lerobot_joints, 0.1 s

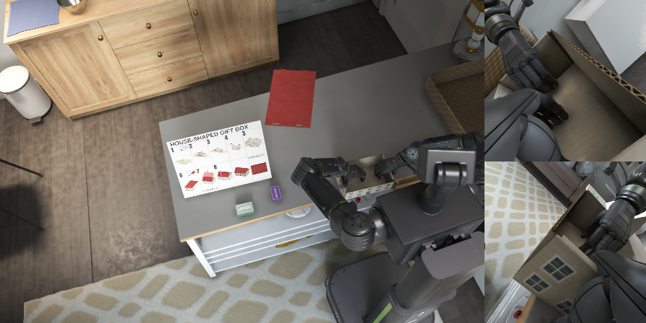R joints 57 48 -105 92 96 -22 -52, 411 -147 756, 4 0 -100, 18 98 1, 40, tips 13 13 104, 17 65 105, 3 66 105, -11 66 102, -25 67 92. L joints 76 13 -133 75 -33 15 99, 435 -7 755, 2 0 -100, 6 100 0, 60, tips 12 -3 104, 17 -75 105, 3 -77 105, -11 -75 102, -23 -78 91. Torso joints 775. Base. Camera -323 552 2518, 51 -6 -86, -30 -95 -12
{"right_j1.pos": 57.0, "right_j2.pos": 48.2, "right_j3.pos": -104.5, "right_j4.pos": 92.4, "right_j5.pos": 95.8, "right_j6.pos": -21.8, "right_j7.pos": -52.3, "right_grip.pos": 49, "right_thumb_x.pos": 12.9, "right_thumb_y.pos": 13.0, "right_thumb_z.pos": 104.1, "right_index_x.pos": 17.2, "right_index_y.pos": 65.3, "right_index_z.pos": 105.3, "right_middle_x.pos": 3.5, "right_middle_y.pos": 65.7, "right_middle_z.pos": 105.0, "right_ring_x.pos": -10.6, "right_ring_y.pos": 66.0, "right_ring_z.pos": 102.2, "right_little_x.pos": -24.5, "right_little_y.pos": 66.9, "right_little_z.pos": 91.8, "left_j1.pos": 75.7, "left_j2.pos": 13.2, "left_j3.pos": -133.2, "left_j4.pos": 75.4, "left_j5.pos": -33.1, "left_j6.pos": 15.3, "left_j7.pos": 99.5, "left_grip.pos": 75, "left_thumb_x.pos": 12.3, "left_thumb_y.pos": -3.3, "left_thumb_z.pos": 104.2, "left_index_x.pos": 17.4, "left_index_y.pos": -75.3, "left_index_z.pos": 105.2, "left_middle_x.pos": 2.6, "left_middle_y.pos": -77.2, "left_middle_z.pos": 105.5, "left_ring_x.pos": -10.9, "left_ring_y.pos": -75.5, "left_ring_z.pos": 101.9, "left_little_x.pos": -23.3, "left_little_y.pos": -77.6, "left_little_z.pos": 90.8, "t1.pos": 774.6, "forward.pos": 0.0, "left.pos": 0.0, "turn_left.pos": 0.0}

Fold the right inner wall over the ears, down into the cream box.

{"right_j1.pos": 55.6, "right_j2.pos": 47.4, "right_j3.pos": -103.5, "right_j4.pos": 90.0, "right_j5.pos": 100.0, "right_j6.pos": -23.7, "right_j7.pos": -55.7, "right_grip.pos": 53, "right_thumb_x.pos": 13.0, "right_thumb_y.pos": 10.0, "right_thumb_z.pos": 104.1, "right_index_x.pos": 17.2, "right_index_y.pos": 68.3, "right_index_z.pos": 105.3, "right_middle_x.pos": 3.5, "right_middle_y.pos": 68.6, "right_middle_z.pos": 105.0, "right_ring_x.pos": -10.6, "right_ring_y.pos": 69.0, "right_ring_z.pos": 102.3, "right_little_x.pos": -23.4, "right_little_y.pos": 70.2, "right_little_z.pos": 91.7, "left_j1.pos": 76.1, "left_j2.pos": 11.7, "left_j3.pos": -135.0, "left_j4.pos": 74.3, "left_j5.pos": -33.0, "left_j6.pos": 15.9, "left_j7.pos": 100.8, "left_grip.pos": 56, "left_thumb_x.pos": 12.3, "left_thumb_y.pos": -0.8, "left_thumb_z.pos": 104.2, "left_index_x.pos": 17.4, "left_index_y.pos": -77.8, "left_index_z.pos": 105.2, "left_middle_x.pos": 5.2, "left_middle_y.pos": -65.7, "left_middle_z.pos": 106.5, "left_ring_x.pos": -10.9, "left_ring_y.pos": -78.6, "left_ring_z.pos": 101.9, "left_little_x.pos": -23.2, "left_little_y.pos": -79.6, "left_little_z.pos": 89.9, "t1.pos": 772.4, "forward.pos": 0.0, "left.pos": -0.1, "turn_left.pos": 0.0}
